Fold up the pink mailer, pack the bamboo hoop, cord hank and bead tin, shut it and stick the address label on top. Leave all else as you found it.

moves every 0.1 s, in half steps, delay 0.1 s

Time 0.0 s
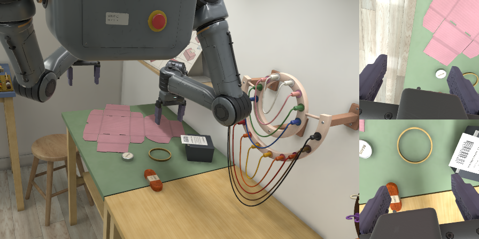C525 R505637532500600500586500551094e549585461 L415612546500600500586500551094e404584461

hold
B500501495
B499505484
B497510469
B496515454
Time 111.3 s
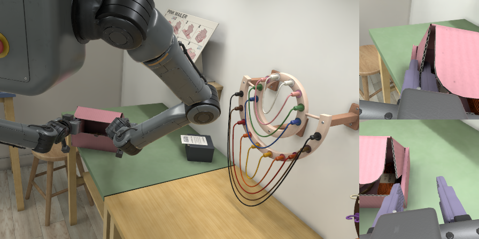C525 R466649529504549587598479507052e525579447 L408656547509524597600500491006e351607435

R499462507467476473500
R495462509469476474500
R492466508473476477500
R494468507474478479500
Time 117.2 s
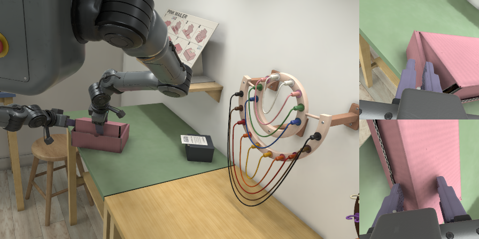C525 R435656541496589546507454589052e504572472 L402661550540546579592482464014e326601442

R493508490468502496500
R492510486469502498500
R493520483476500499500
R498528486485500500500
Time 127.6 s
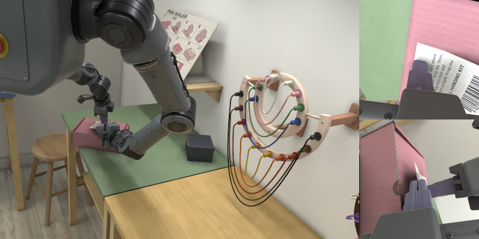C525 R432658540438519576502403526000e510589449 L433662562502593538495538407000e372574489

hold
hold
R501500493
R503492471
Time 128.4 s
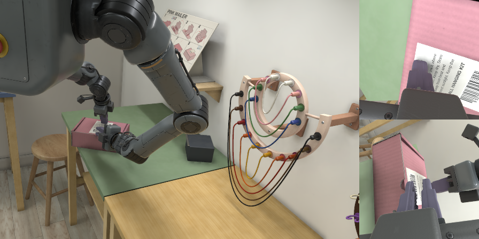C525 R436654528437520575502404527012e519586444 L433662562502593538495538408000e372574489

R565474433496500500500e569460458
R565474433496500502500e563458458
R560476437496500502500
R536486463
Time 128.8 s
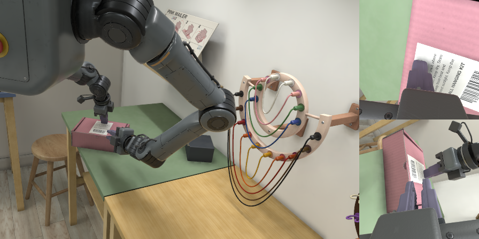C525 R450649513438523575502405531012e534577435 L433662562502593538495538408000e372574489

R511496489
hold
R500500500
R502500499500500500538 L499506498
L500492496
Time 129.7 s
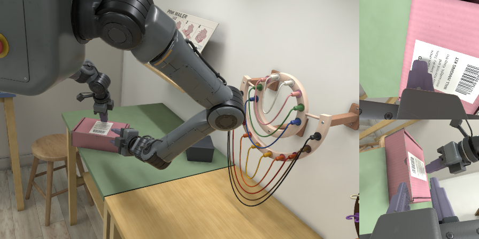C525 R453647510437523575502405531041e538574431 L433658559502593538495538408000e368577489

L499520483
L501520497
L500518500
hold
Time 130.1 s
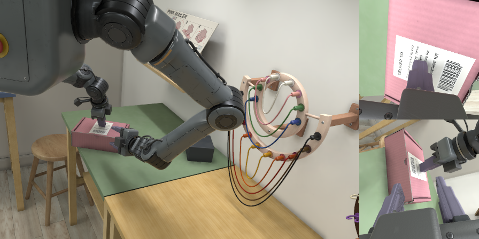C525 R453647510437523575502405531050e538574431 L433661553502593538495538407000e365580486

L499504498
L498490496
L499476487e486500504
L497478462
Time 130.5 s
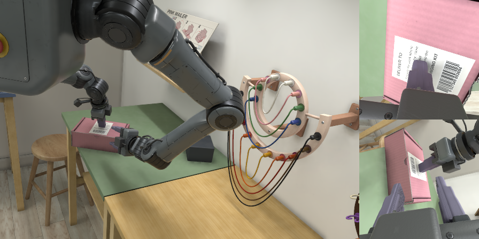C525 R453647510437523575502405531050e538574431 L433661553502593537495537407000e364580486

L496492445
L496512456
L498522481
L501520497
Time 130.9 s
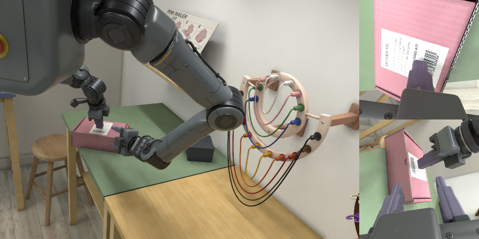C525 R453647509437523575502405531050e538574431 L432659544502593537495537407000e359583484

L503516501
L500510500
L500506500
hold
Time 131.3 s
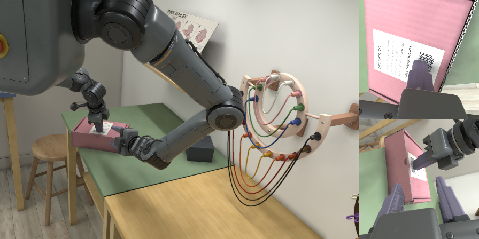C525 R453647510437523575502405531050e538574431 L432662544502593537495538407000e359584484

hold
L499484498500500500540
L495462493500500500540
L469454483506498499540
L438458472512494497540
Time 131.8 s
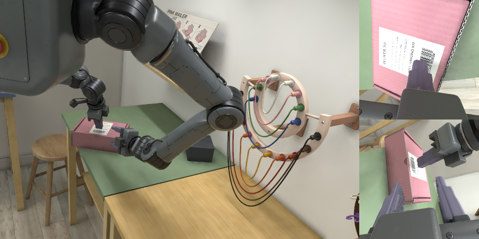C525 R453647510437523575502405531050e538574431 L432657542503592538495538408000e358584483

L423462463514492496540
L423460463516492496535
L426458464516494496500
L431462466514494496500
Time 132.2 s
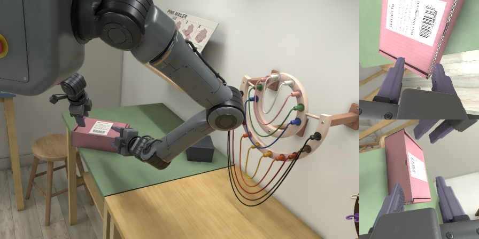C525 R453647509437523575502405531050e538574431 L415648535503587548501548412050e338588477

L458478479508496499500
L486494493
hold
hold
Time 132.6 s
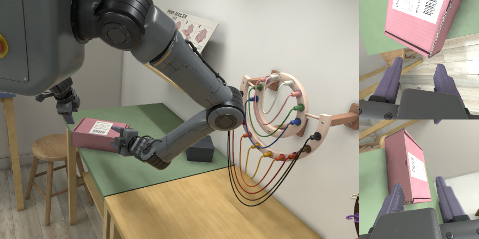C525 R453647509437523575502405531050e538574431 L408644531503585553503553415050e326588473

hold
hold
hold
L498500501
hold
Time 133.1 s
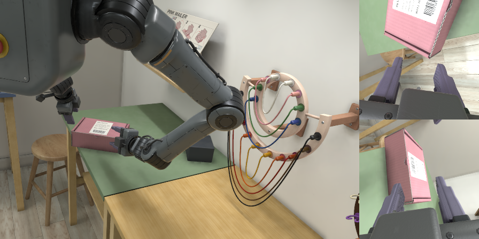C525 R453647510437523575502405531050e538574431 L408644531503585553503553415050e326588473

hold
hold
hold
hold
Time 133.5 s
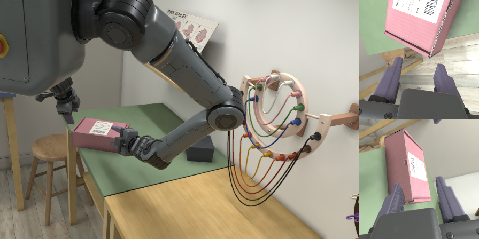C525 R453647509437523575502405531050e538574431 L408644531503585553503553415050e326588473

hold
hold
hold
hold
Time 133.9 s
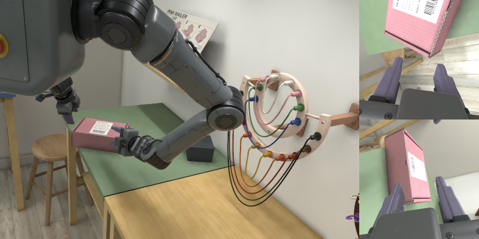C525 R453647509437523575502405531050e538574431 L408644531503585553503553415050e326588473

done
